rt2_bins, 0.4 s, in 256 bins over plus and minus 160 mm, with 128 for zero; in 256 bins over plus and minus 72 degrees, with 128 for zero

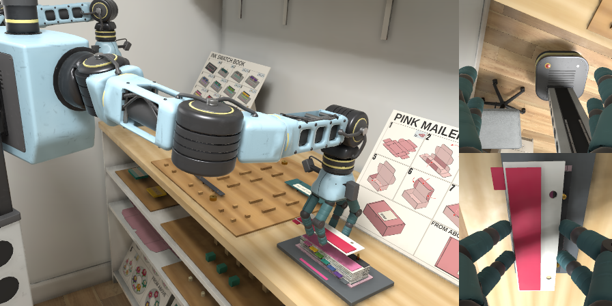R 322 -584 87, -1 0 -100, 94 -35 -1, 45, tips 19 -31 130, 19 30 131, -19 31 131, -19 -30 131. L 416 222 237, 0 0 -100, 0 -100 0, 112, tips 19 66 131, 19 -66 131, -19 -66 131, -19 66 131. Base. Camera -401 -877 538, 74 56 -36, 62 -79 4

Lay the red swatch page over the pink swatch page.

0 128 128 122 128 128 128 187 128 128 128 128 128 128 128 128 128 128 128 128 128 128 128 128 128 128 0 128 128 128 128 128 128 128 128 128 128 128 128 128 128 128
